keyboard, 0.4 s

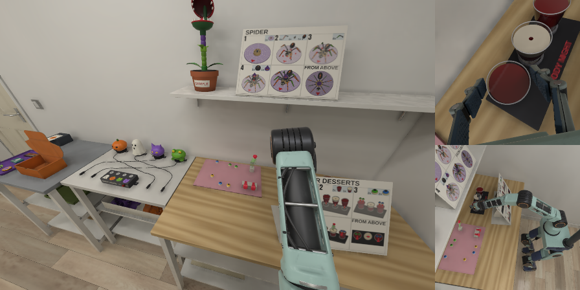R 462 610 658, 58 75 33, 50 -1 -87, 85. Base. Head 5 31. Camera 697, 0 52 86, 100 0 0

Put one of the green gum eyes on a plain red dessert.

> a18 r29 s6
